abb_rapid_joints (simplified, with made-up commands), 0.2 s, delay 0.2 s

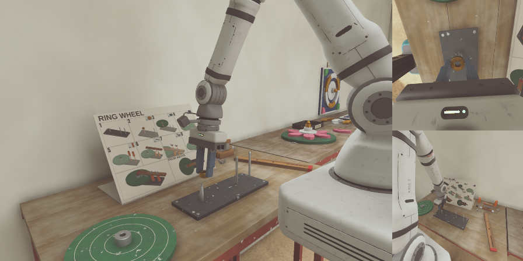R joints -25 25 131 21 22 -89, 409 196 106, -1 14 -99, 100 8 0, 31. Torso joints 534. Base. Camera -136 612 370, 80 -57 -20, -59 -81 -3
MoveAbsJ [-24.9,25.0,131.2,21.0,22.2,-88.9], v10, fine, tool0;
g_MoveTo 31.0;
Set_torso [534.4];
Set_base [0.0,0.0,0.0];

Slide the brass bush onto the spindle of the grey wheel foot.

MoveAbsJ [-24.9,26.3,131.1,22.2,21.1,-90.6], v30, fine, tool0;
g_MoveTo 0.0;
